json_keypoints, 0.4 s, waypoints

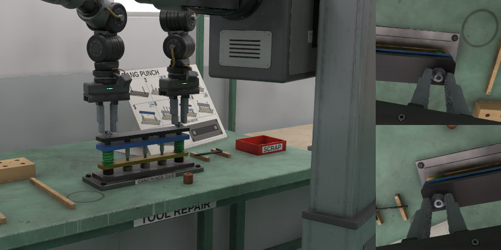R 423 -121 1010, 0 -1 -100, 29 96 -1, 21. L 496 97 1011, 0 0 -100, 45 90 0, 21. Base. Camera -500 1135 1293, 57 -80 -19, -81 -58 1
{"right": {"points": [423.9, -120.4, 1129.7, 417.5, -141.0, 1009.8, 429.4, -101.3, 1009.5]}, "left": {"points": [496.5, 97.3, 1130.5, 505.2, 115.5, 1010.5, 487.0, 79.0, 1010.6]}, "base": [0.0, 0.0, 0.000]}

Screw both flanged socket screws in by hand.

{"right": {"points": [424.2, -120.7, 1130.0, 437.4, -136.6, 1010.0, 410.0, -105.6, 1010.0]}, "left": {"points": [496.1, 98.2, 1130.9, 485.2, 114.9, 1010.8, 506.7, 80.2, 1011.0]}}
